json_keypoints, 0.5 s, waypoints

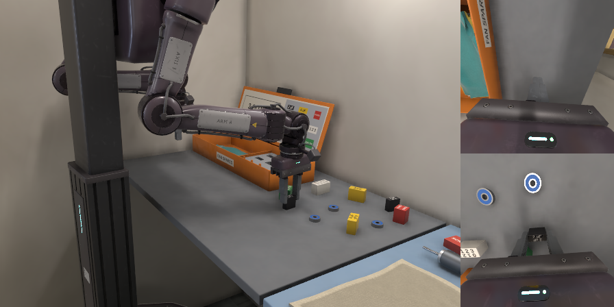R 321 -291 834, 0 0 -100, -100 -2 0, 37. L 255 220 911, 1 0 -100, -100 9 -1, 0. Base. Camera -443 -1056 1278, 56 77 -29, 81 -59 1
{"right": {"points": [321.2, -290.7, 954.1, 349.5, -290.4, 834.1, 292.9, -291.2, 834.1]}, "left": {"points": [254.3, 220.6, 1031.4, 245.0, 221.3, 911.4, 264.9, 219.6, 911.5]}, "base": [0.0, 0.0, 0.000]}

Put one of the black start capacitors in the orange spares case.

{"right": {"points": [321.7, -290.2, 971.6, 349.1, -289.9, 851.6, 294.3, -290.8, 851.6]}, "left": {"points": [254.3, 220.7, 1031.4, 243.4, 221.5, 911.3, 266.6, 219.5, 911.5]}, "base": [0.1, 0.0, 0.000]}
